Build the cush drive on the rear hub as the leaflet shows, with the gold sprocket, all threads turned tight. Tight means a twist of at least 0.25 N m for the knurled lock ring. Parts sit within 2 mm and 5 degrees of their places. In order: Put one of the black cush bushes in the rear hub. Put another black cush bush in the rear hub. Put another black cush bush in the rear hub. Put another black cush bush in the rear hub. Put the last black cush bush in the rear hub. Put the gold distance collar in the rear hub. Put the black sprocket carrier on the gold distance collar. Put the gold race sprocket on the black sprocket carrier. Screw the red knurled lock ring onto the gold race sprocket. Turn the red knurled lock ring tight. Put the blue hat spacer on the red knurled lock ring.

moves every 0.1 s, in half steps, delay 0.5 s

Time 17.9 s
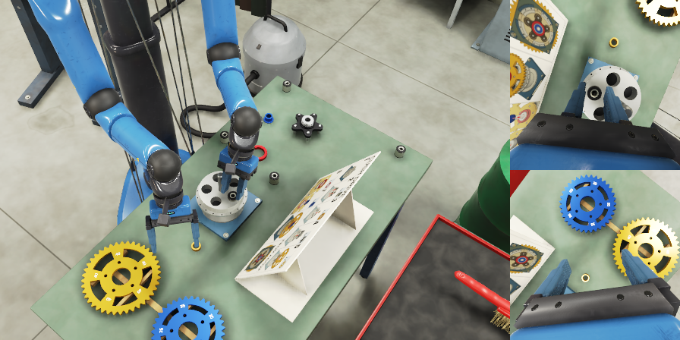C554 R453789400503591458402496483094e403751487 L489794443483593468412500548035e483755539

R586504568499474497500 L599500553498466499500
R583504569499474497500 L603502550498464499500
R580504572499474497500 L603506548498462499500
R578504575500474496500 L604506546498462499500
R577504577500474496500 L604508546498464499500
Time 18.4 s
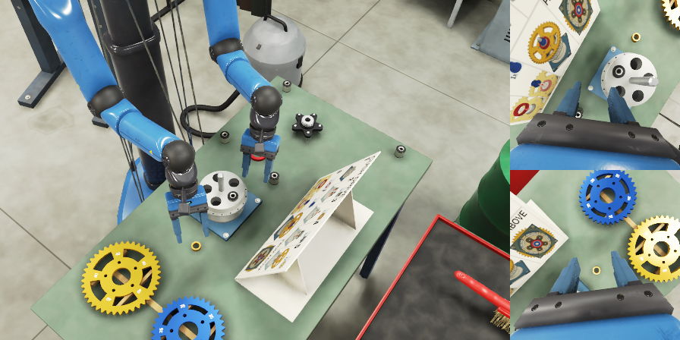C554 R466790409510590458405496470051e406752490 L507789454490592463404501529050e485757547

R573504580499474497500 L605510545497464496500
R570506581499474497500 L608512544497464496500
R567510583499474497500 L609512542497466496500
R564514584499474497500 L607512541499468497500
R561518585502474496500 L606514538498468499500
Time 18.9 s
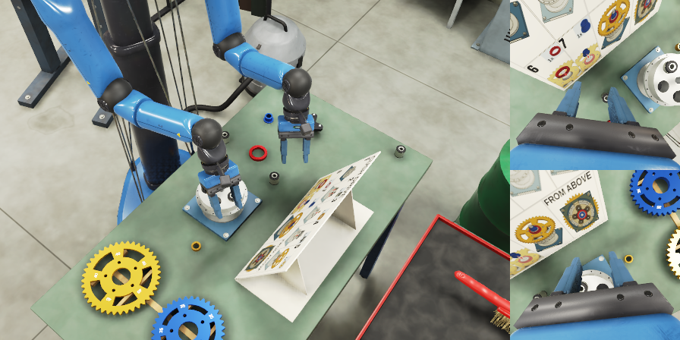C554 R489791429522589461415498448050e411752496 L535789468503592460400501495050e487757552

R556522582502476496500 L608514535496468498500
R547526573499478497500 L609514533497470496500
R540530562499482497500 L609516533497472496500
R529536547501486498500 L609518533497474496500
R520542535501488498500 L608518530497474496500
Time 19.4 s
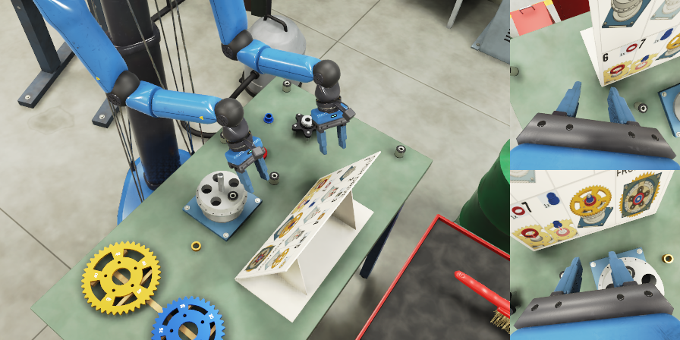C554 R508793451533588466430499429050e415751502 L564793480517591461407502463050e494756552

R511544522499490497500 L608522526497476496500
R505542512 L605526524496476498500
R501528503500498500500 L593528520496478498500
R500512500 L576530515496482498500
L547534509498488499500
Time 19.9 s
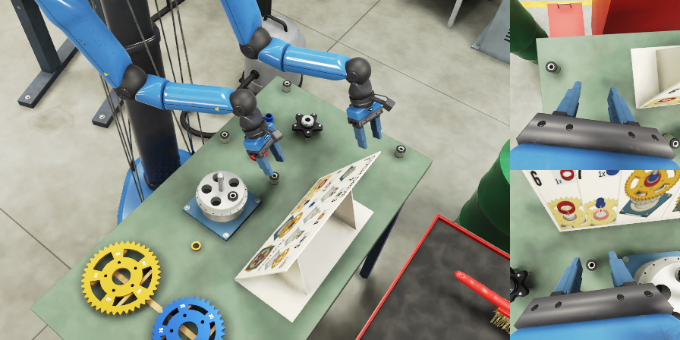C554 R520801470540588473444500417050e419750506 L594797489528589465420501439050e508752548

L520534504
L506522501501498498500
L501510498
hold
hold
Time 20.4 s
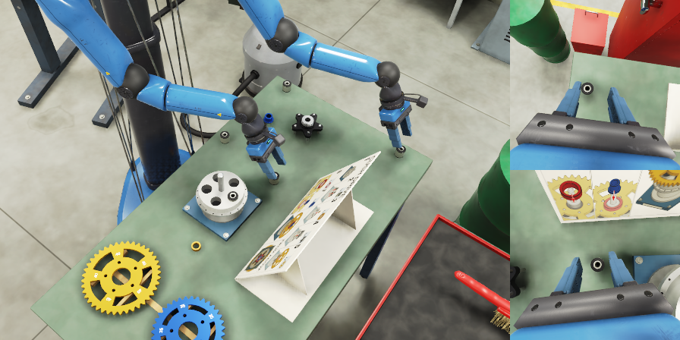C554 R522810473542587475449500414050e420749506 L621805496536588469435500424050e526742545

hold
hold
R500518500
R499534497
R499534497
